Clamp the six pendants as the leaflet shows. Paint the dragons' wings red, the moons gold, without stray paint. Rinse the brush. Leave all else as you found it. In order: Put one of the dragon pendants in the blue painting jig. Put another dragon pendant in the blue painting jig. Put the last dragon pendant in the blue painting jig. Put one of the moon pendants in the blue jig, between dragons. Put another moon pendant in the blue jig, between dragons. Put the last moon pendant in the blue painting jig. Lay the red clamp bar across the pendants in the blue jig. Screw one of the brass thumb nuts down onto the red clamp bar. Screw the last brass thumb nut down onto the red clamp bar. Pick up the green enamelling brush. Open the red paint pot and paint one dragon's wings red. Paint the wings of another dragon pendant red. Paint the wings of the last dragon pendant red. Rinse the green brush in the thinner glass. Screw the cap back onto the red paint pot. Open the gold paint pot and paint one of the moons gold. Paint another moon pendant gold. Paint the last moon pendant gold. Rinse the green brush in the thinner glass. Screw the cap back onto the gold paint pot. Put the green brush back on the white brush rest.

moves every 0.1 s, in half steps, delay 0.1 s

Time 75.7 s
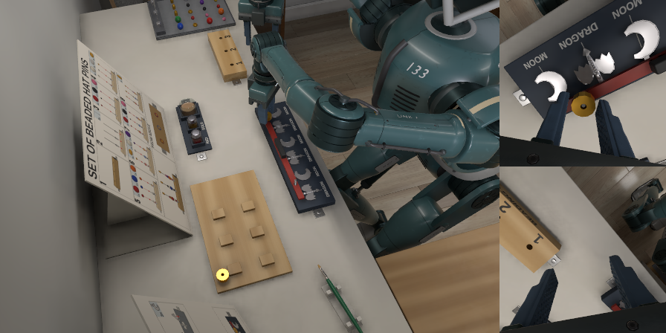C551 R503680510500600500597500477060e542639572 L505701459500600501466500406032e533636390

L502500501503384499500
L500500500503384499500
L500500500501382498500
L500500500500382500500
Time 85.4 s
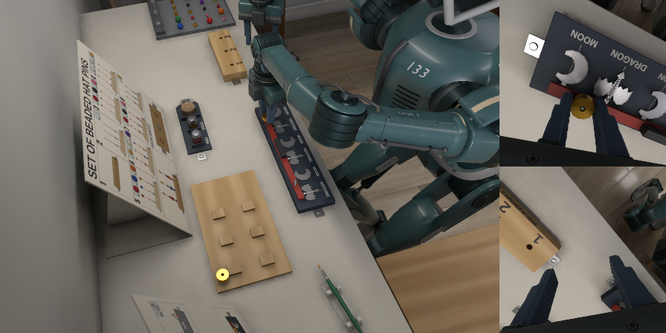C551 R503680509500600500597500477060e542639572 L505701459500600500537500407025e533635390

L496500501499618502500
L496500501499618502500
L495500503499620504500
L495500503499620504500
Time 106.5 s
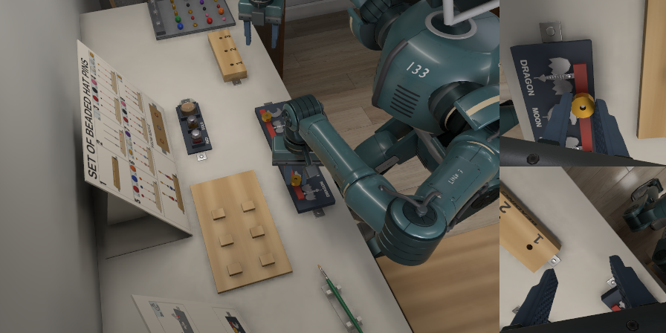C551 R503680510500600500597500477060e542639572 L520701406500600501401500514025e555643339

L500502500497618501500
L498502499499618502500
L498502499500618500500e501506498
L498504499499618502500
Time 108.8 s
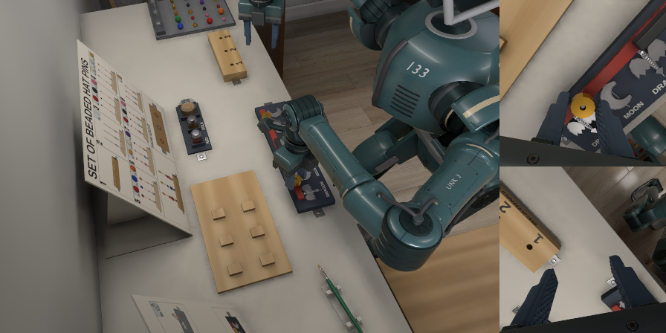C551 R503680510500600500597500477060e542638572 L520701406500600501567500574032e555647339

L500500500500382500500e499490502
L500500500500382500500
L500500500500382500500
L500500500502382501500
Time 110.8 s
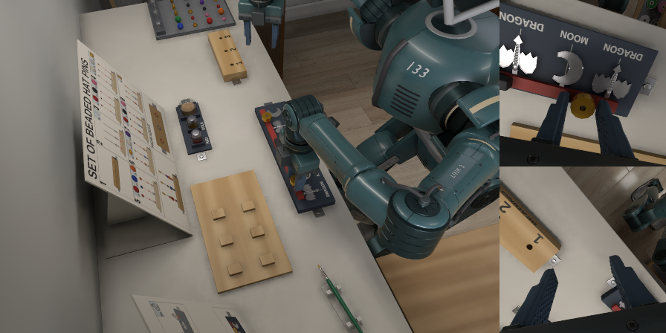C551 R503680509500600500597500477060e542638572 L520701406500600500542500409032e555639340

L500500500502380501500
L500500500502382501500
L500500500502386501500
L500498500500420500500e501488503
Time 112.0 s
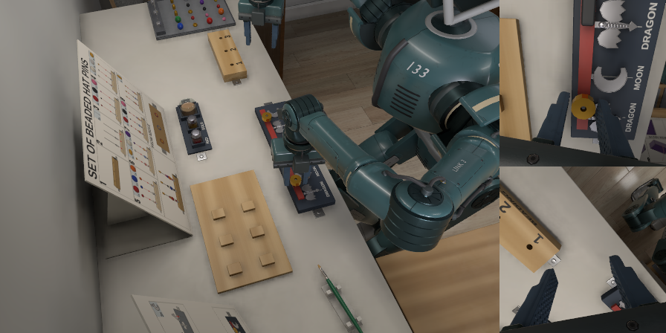C551 R503680510500600500597500477060e542638572 L520701406500600500600500510027e556635341

hold
L500500500500504500500
L500500500500540500500
L500500500500586500500
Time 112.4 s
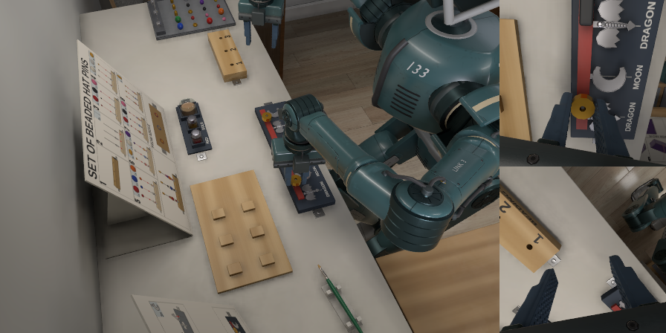C551 R503680510500600500597500477060e542638572 L520701406500600500600500506025e556635341

L498500499500610500500
L498500499498618499500e499508497
L498500499497620501500
L498500499497618501500
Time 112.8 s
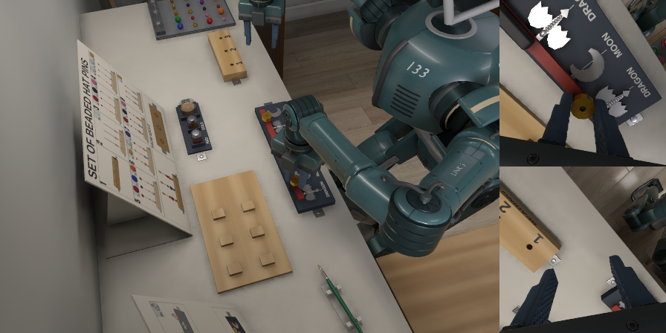C551 R503680509500600500597500477060e542638572 L520701406500600500574500432025e556638340

L498500499498618499500
L498500499498618499500e498506499
L498500499500620500500
L498500499499620502500
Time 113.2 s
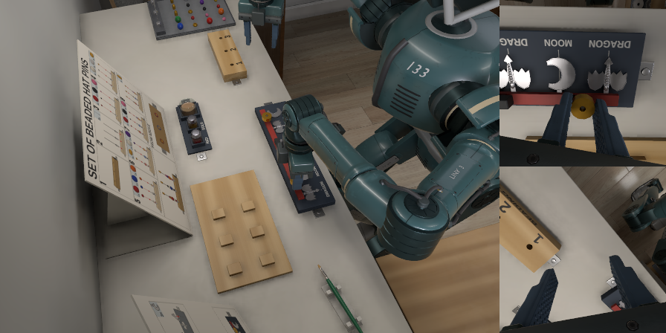C551 R503680509500600500597500477060e542638572 L520701406500600500496500400025e555640340

L498500499497618501500
L498500499497618501500
L498500499497618501500e501502498
L498500499499620502500
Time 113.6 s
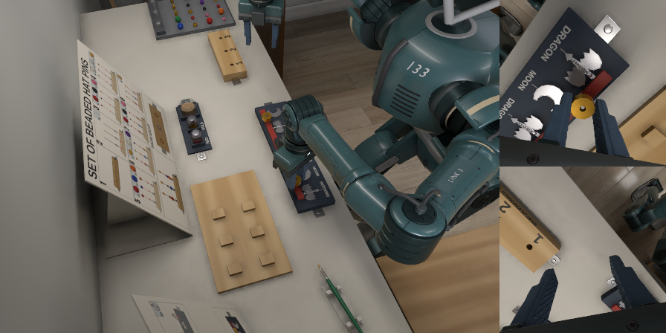C551 R503680509500600500597500477060e542638572 L520701406500600500421500439025e555642340

L498500499499620502500
L498500499497618501500
L498500499497618501500
L498500499499620502500e500504500
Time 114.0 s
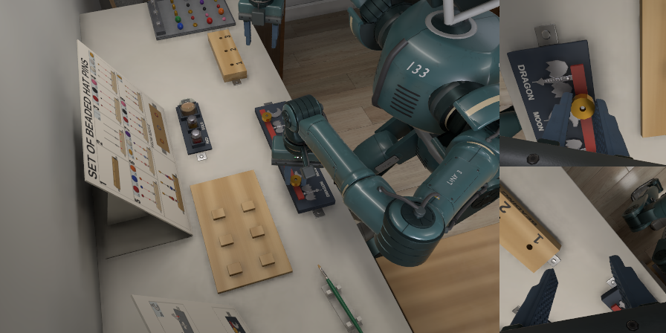C551 R503680510500600500597500477060e542638572 L520701406500600500402500521025e555644340

L500500500499620502500
L500500500499618502500
L500500500500618500500
L500500500498620499500
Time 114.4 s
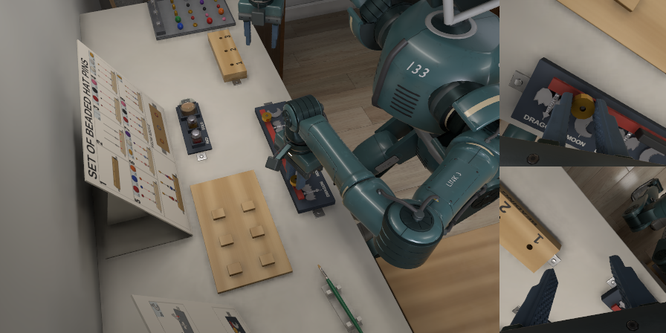C551 R503680510500600500597500477060e542638572 L520701406500600500452500588025e555645339

L500502500497620501500e500500500
L500502500498618499500
L500502500498618499500
L500502500498616499500
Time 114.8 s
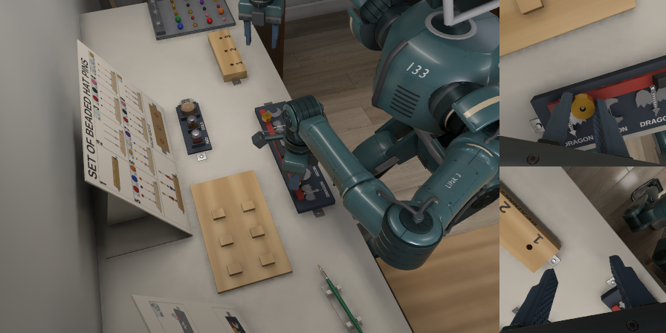C551 R503680510500600500597500477060e542639572 L520701406500600500537500593025e555647339

L500500500497580501500
L498500499499534502500
hold
hold
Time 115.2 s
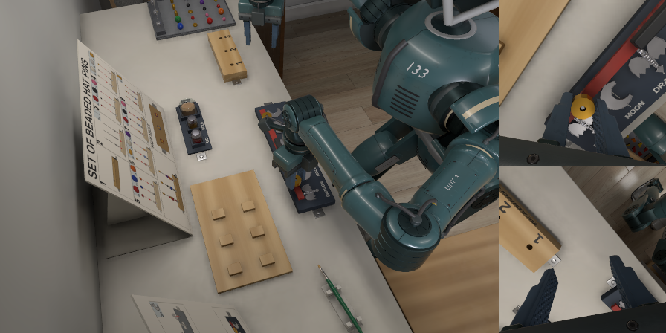C551 R503680510500600500597500477060e542639572 L520701406500600500575500566025e555648339

L498500499500500500510
L500500500500500500507
L500500500500498500500
L500500500499460502500
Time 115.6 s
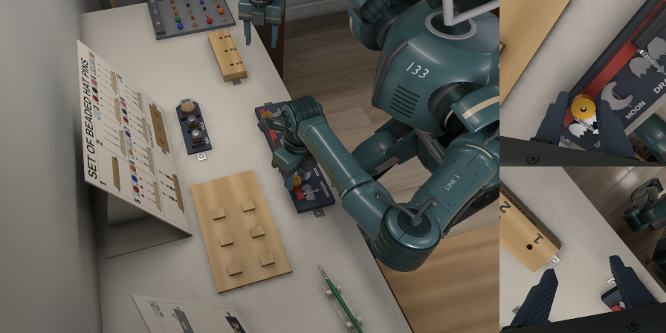C551 R503680509500600500597500477060e542639572 L520701406500600500575500566032e555648339

L501498498500414500500e503486499
L503498499500388500500
L500498500500382500500
L500500500502382501500
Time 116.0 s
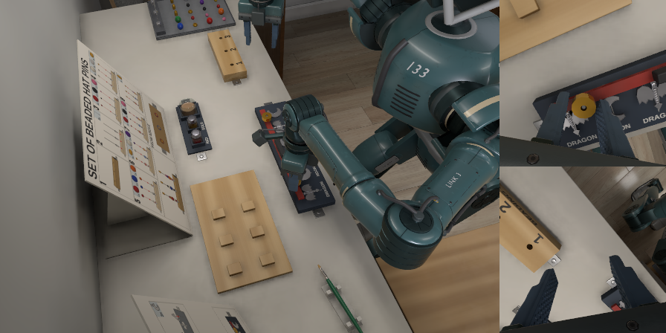C551 R503680510500600500597500477060e542638572 L520701406500600500522501598032e555646339

L500500500502382501500
L500500500502380501500e503490499
L500500500502380501500
L500500500502382501500
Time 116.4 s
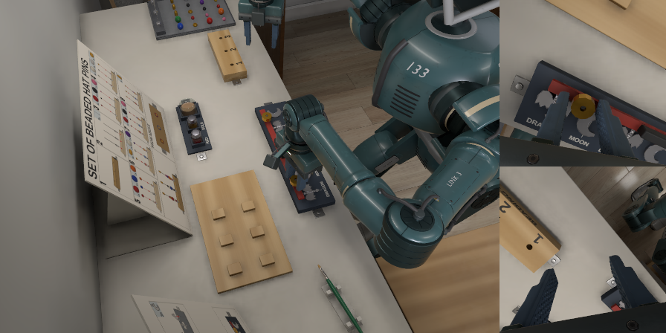C551 R503680510500600500597500477060e542639572 L520701406499600500440500580032e555645339

L500500500503382499500
L500500500503382499500e502488501
L500500500500380500500
L500500500500382500500
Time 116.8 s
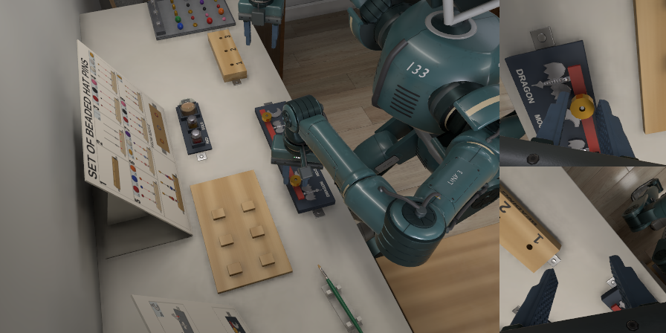C551 R503680510500600500597500477060e542639572 L520701406500600500400500506032e555644339

L500500500502382501500
L500500500502382501500
L502500501500382500500e502484501
L500500500500380500500
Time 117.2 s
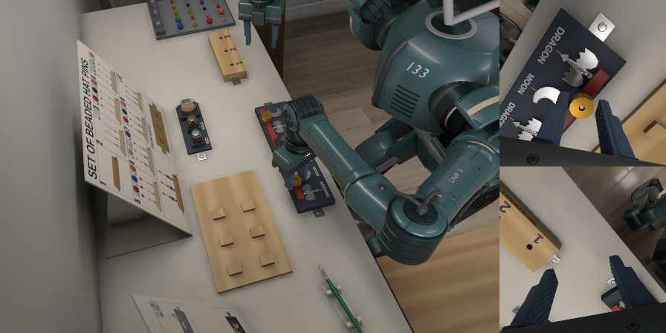C551 R503680509500600500597500477060e542639572 L520701406500600500431500427032e555642340

L500500500502380501500
L500500500502382501500
L500500500500382500500
L500500500500382500500e498486506
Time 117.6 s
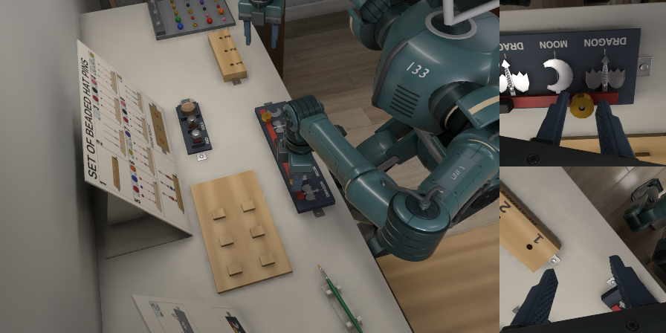C551 R503680509500600500597500477060e542639572 L520701406499600500511500401032e556640340

L500500500502380501500
L500500500502382501500
L500500500503382499500e501488504
L500500500503382499500
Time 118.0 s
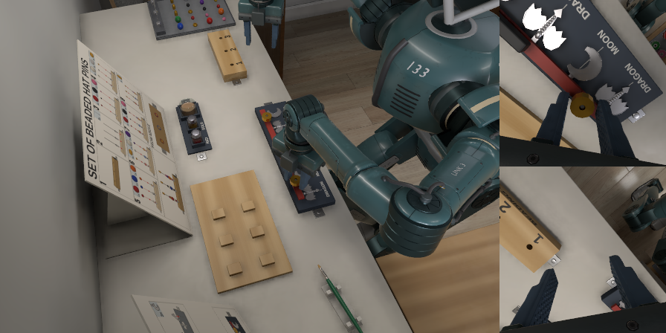C551 R503680509500600500597500477060e542638572 L520701406499600500583500444032e556638340

L500500500500384500500
L500500500500420500500
L500500500500466500500
hold
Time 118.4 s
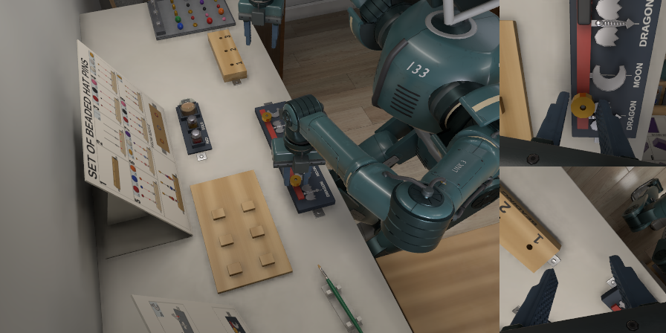C551 R503680510500600500597500477060e542638572 L520701406500600500600500509032e556635341

hold
L500500500500500500489
hold
hold
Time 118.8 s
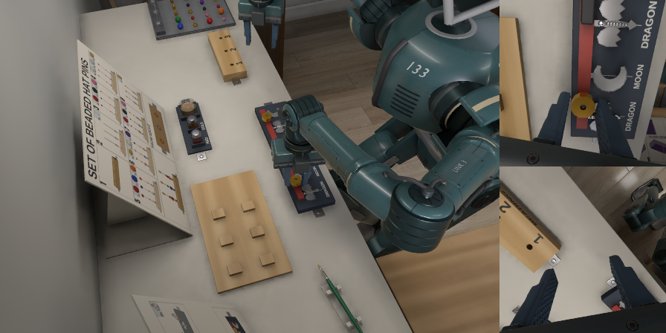C551 R503680510500600500597500477060e542638572 L520701406500600500600500510026e556635341

hold
L500500500500504500500
L500500500500540500500
L500500500500586500500
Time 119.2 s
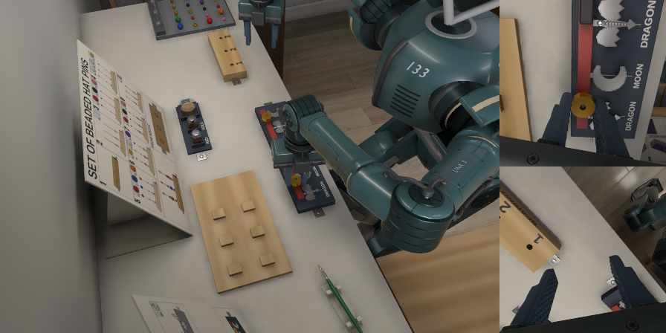C551 R503680510500600500597500477060e542638572 L520701406500600500600500506025e556635341

L500500500498612499500e498506499
L500500500498618499500
L500500500498618499500
L500500500498618499500
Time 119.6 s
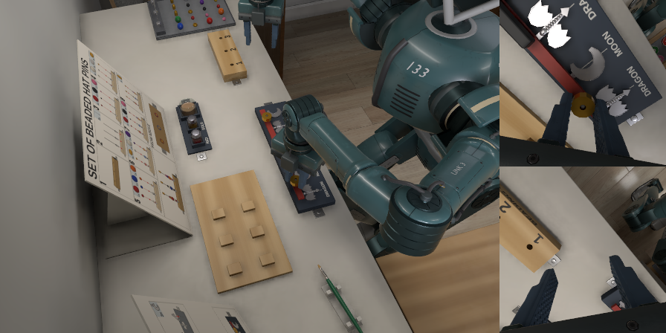C551 R503680510500600500597500477060e542638572 L520701406500600500574500432025e556637340

L502500501498618499500
L502500501498620499500e497506501
L503500499498620499500
L503500499498620499500
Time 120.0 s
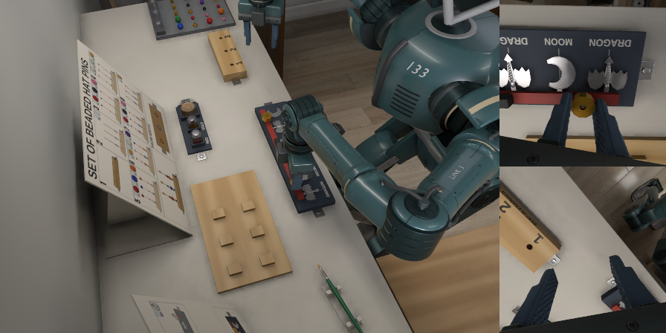C551 R503680510500600500597500477060e542638572 L520701406500600500496500400025e555640340

L501500498497618501500
L501500498497618501500e501504498
L501500498497618501500
L501500498497618501500
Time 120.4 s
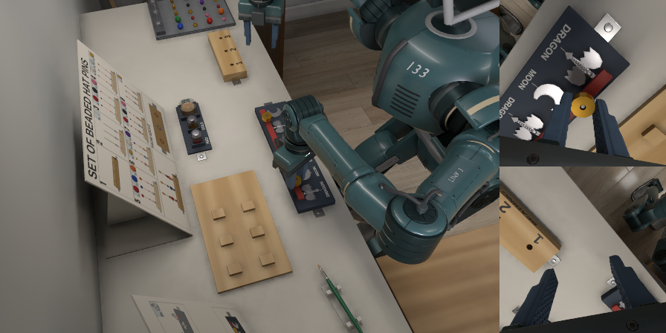C551 R503680510500600500597500477060e542639572 L520701406500600501421500439025e555642340

L501500498497620501500
L501500498497620501500
L501500498497618501500e501502498
L499500497497618501500
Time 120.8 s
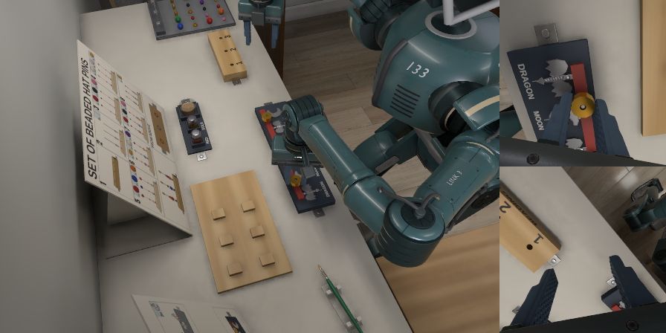C551 R503680510500600500597500477060e542639572 L520701406500600501402500521025e555644339

L499500497497618501500
L499500497497620501500
L499500497497620501500
L499500497497618501500e500502500
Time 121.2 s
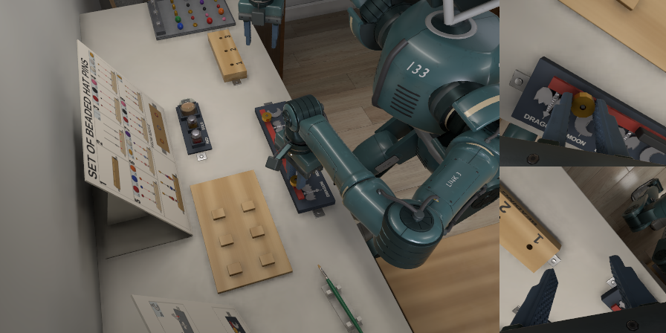C551 R503680510500600500597500477060e542638572 L521701406500600500453500588025e555646339

L499500497497618501500
L498500499498618499500
L498500499498618499500
L498500499497616501500e497502503
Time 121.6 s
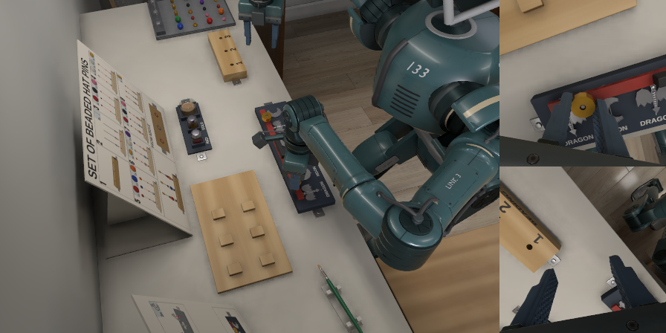C551 R503680509500600500597500477060e542639572 L521701406500600500536500593025e555647339

L498500499499582502500
L498500499499534502500
hold
hold
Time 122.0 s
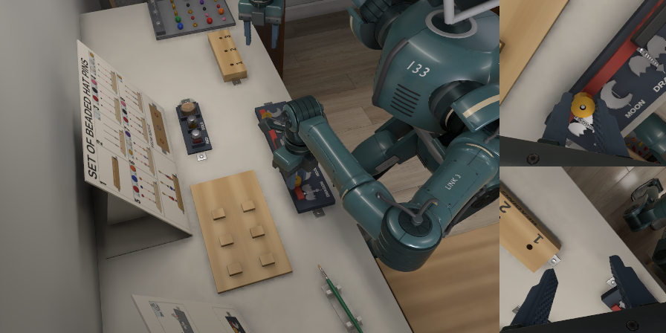C551 R503680510500600500597500477060e542638572 L520701406500600500575500566025e555648339

L498500499499500502510
L498500499499500502507
hold
hold
L502500501500482500500
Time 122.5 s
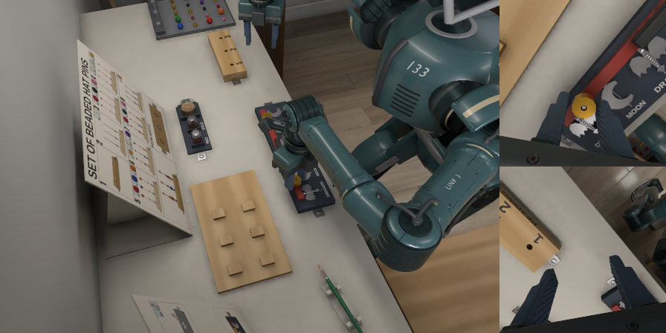C551 R503680510500600500597500477060e542638572 L520701406500600500575500566032e555648339

L500500500500438500500
L500500500500398500500
L500502500500384500500e499490502
L500502500502382501500
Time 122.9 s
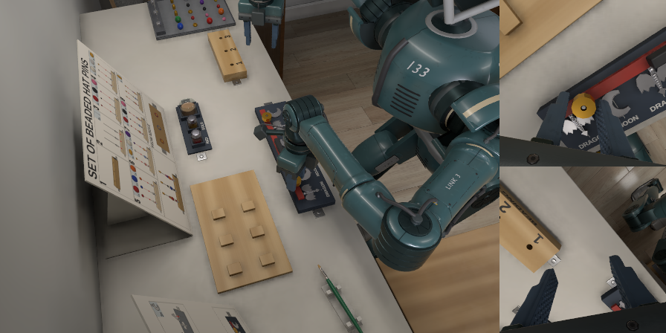C551 R503680510500600500597500477060e542638572 L520701406499600500543501590032e555647339

L500500500502380501500
L500498500502380501500
L500500500503382499500e502488501
L500500500503382499500
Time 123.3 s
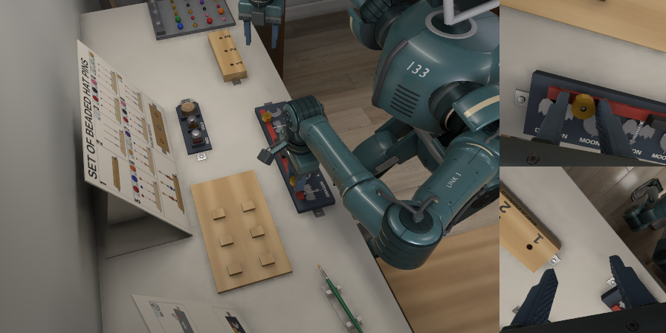C551 R503680509500600500597500477060e542638572 L520701406499600500459500591032e555646339

L500500500502380501500
L500500500500380500500
L500500500500382500500
L500500500502382501500e502488501
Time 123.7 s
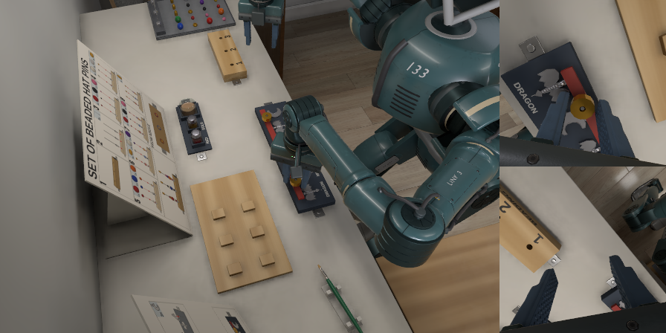C551 R503680509500600500597500477060e542639572 L520701406500600500404500527032e555644340

L500500500502382501500
L500500500502382501500
L500500500500380500500
L502500501500380500500e499488504
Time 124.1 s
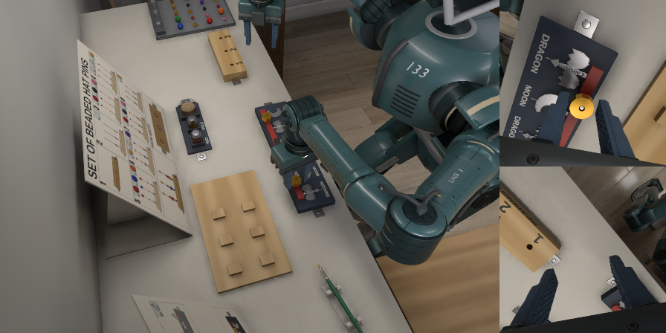C551 R503680509500600500597500477060e542639572 L520701406500600500417500444032e555642340

L502500501502380501500
L500500500502382501500
L500500500502382501500e501488503
L500500500500382500500
